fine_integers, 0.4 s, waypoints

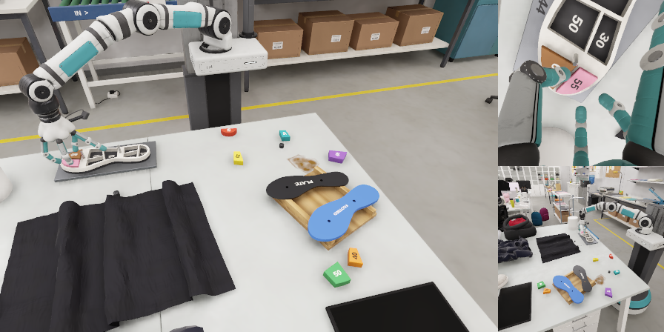R 472 -609 82, 0 0 -100, 91 -41 0, 55, tips 0 -36 147, 113 -37 129, 21 28 147, -20 28 147, -112 -37 129. Base. Camera 1434 -246 765, -72 22 -66, 27 96 2
47202,-60877,8164,-26334,-17079,-37,5452,0,-3610,14681,11297,-3656,12911,2081,2817,14652,-2031,2808,14661,-11247,-3675,12947,0,0,0

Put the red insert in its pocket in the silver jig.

44932,-45797,9773,-25853,-17723,-23,6049,0,-3829,14731,11226,-3610,12988,2276,3135,14706,-2218,3116,14679,-11256,-3698,12935,-2,0,0
